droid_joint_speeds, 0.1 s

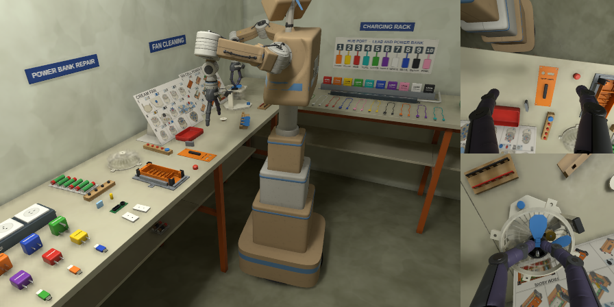R joints 105 43 -129 62 -69 25 51, 446 -467 1012, -2 4 -100, 51 86 2, 7, tips 0 -12 146, 0 12 147. L joints 114 43 -115 128 -72 8 82, 315 277 1049, 1 0 -100, 0 100 0, 126, tips 0 75 146, 0 -74 147. Torso joints 614. Base. Camera -251 1601 1587, 31 -84 -46, -94 -33 -4

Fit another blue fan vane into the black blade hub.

[-0.01, -0.01, 0.01, 0.00, 0.00, -0.01, 0.01, 1.00, 0.000, 0.000, 0.000, 0.000, 0.000, 0.000, 0.00, 0.00, 0.00, 0.00, 0.00, 0.00, 0.00, 0.00, 0.000, 0.000, 0.000, 0.000, 0.000, 0.000, 0.000, 0.000, 0.000, 0.00]
